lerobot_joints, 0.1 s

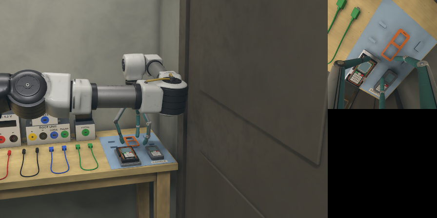R joints -31 84 45 95 -95 95 -96, 424 -561 846, 1 -1 -100, 12 -99 1, 82, tips 0 -48 200, 41 24 200, -41 23 200. Torso joints 249. Base. Camera -1049 -265 1407, 92 -26 -28, -27 -96 1
{"j1.pos": -31.3, "j2.pos": 84.0, "j3.pos": 44.6, "j4.pos": 94.6, "j5.pos": -95.3, "j6.pos": 95.4, "j7.pos": -96.4, "grip.pos": 47, "thumb_x.pos": 0.0, "thumb_y.pos": -47.6, "thumb_z.pos": 199.7, "index_x.pos": 41.1, "index_y.pos": 23.7, "index_z.pos": 199.5, "middle_x.pos": -41.2, "middle_y.pos": 23.4, "middle_z.pos": 199.6, "t1.pos": 249.4, "forward.pos": 0.0, "left.pos": 0.0, "turn_left.pos": 0.0}

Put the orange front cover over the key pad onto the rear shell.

{"j1.pos": -33.2, "j2.pos": 91.9, "j3.pos": 39.5, "j4.pos": 86.3, "j5.pos": -89.9, "j6.pos": 88.6, "j7.pos": -93.2, "grip.pos": 47, "thumb_x.pos": 0.0, "thumb_y.pos": -47.8, "thumb_z.pos": 199.7, "index_x.pos": 41.0, "index_y.pos": 23.5, "index_z.pos": 199.4, "middle_x.pos": -41.2, "middle_y.pos": 23.3, "middle_z.pos": 199.7, "t1.pos": 249.3, "forward.pos": 0.2, "left.pos": 0.1, "turn_left.pos": 0.0}
